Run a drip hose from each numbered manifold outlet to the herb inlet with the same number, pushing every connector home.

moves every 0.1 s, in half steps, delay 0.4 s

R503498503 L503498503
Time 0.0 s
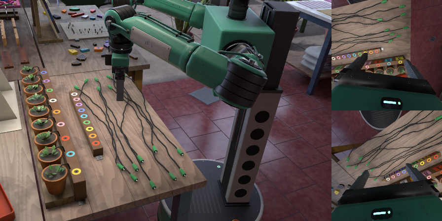C532 R467637569500600500508500400110e475597661 L476628474500600500508500400110e552587422

hold
L497500503500500503500
L492502503500502506500
L486504504499502510500
L478508505500504516500
L469510505500504518500
L464510506502506523500e501504498
L458510506501508527500e501504498
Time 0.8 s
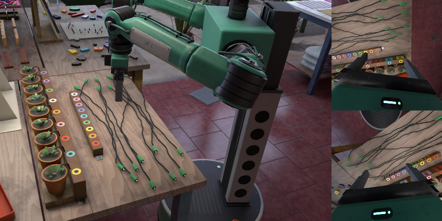C532 R467637569500600500508500400110e475596661 L475628474497600501507501400110e552587422

L454508508500510531500e503508497
L448506511500512534500e501512496
L444504513500514537500e501512496
L442498516499518541500e504512495
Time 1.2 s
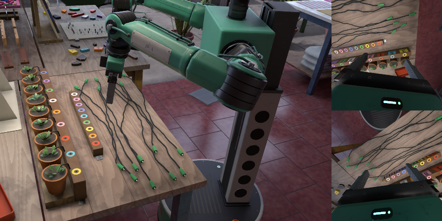C532 R467637569500600500508500400110e475596661 L467631475483599502503502400110e552588421

L442492522499522544500e505516494
L444484526497524547500e507518492
L449478532497528550500e504516495
L454472542495532551500e505518494
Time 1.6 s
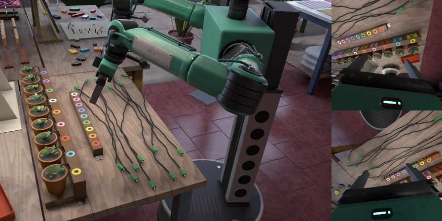C532 R467637569500600500508500400110e475596661 L455632477459591504493501400110e553590420

L463464550494536556500e508518494
L473460559494540556500e509520492
L490456567493544557500e508520494
L506454576492548559500e512520492
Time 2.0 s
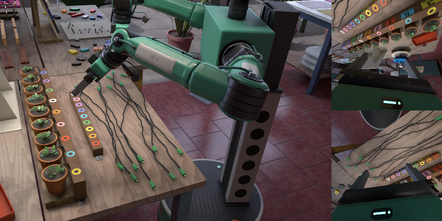C532 R467637569500600500508500400110e475596661 L443629483432572513474494404110e555594419

L528456584490552557500e510520495
L548458591490554557500e511520493
L568462595490558557500
L587484598484562555500
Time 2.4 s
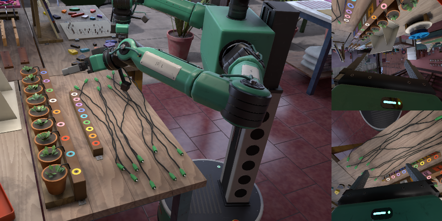C532 R467637569500600500508500400110e475596661 L439621496416541534453474416110e557598418

L592518592477558549500
L587550583469552539500e485510503
L587570574466548534500e482508503
L592584568466548531500e478506505
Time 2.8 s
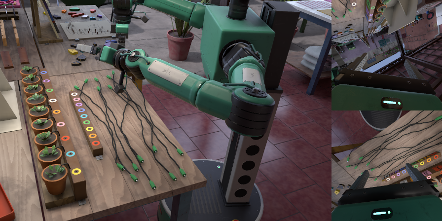C532 R467637569500600500508500400110e475596661 L450614515426511566440445442110e560602416

L598586560467552530500e475504505
L614584558467560527500e471500507
L640576562466574524500e458490512
L657564553466586518500e446478520
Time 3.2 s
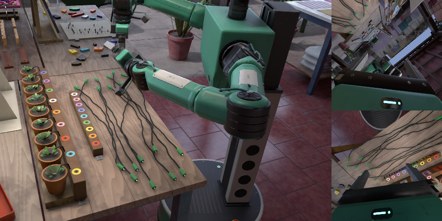C532 R467637569500600500507500400110e475597661 L469625531453511588444419480110e558604416

R500498503 L660560532463590513500e438470523
L649562498460588510500e440470527
L631562470458584509500e440470530
L611562445457578508500e444476531
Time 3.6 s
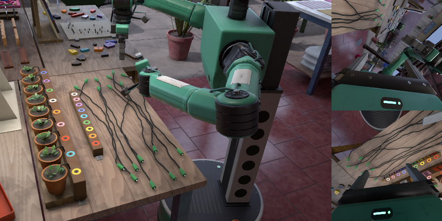C532 R467637569500600500508500400110e475597661 L496642544496527596463410524110e553605417

L588556428454574508500e444472531
L567548418452568507500e446474533
L544540411451562508500e450476534
L526530409452556509500e456478533
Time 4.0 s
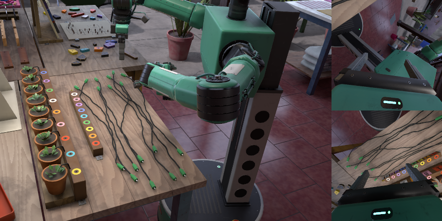C532 R467637569500600500508500400110e475597661 L526656541547554570497421562110e541599422

L510520411454552511500e458478530
L498510419457546510500e460480531
L487502426458542512500e464482530
L481496433463536513500e471484528
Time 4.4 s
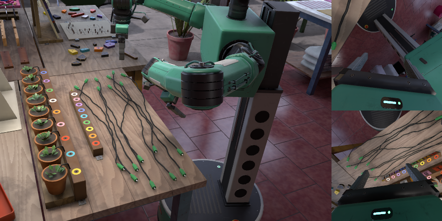C532 R467637569500600500508500400110e475597661 L538666522566573520536447577110e532594428

L479492445467530511500e474486525
L478490455470526511500e473490522
L479488463475522510500e479492521
L482488472479518509500e484492515
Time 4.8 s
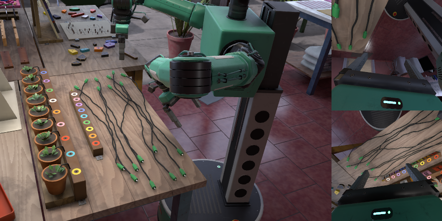C532 R467637569500600500508500400110e475597661 L537668504559577475564474572110e524590434

L486490480484514507500e485494514
L490492487489510504500e489496509
L495494493495506503500e496498505
L498496499
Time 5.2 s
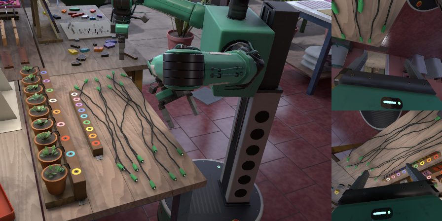C532 R467637569500600500508500400110e475596661 L532666495546573450578493563110e520588438

hold
hold
hold
hold
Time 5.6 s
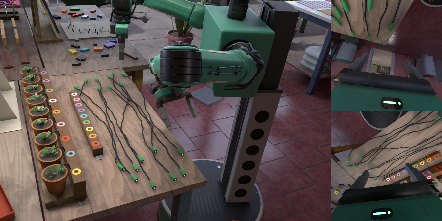C532 R467637569500600500508500400110e475597661 L529665492541571442582500558110e518587440

hold
L505498504
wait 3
R502510520500504506460 L502502501500500500460
R499524541502510513460 L502506501498500499460
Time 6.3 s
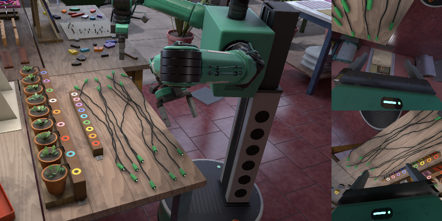C532 R467637569500600500508500400110e475597661 L530665492541571443582500558110e518587440

R494540566506518518460 L503512503498500499460
R492550583508522525460 L503516503499500502460
R493556591508524528460 L502520501500500503460
R493556591508524528479 L502524501500500500476
R493556591509524526500 L502528501
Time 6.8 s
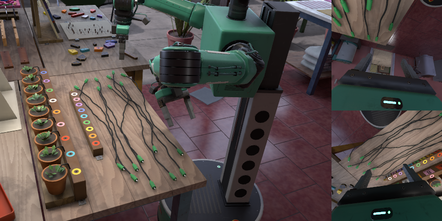C532 R467640573496600501504501400083e475597665 L530666492541571442582500558077e517587441

R492556593509524526500e529516562 L502532501
R493556594508524528500 L502536501
R493554594509524529500 L502536501
R494556593511526528500 L502532501
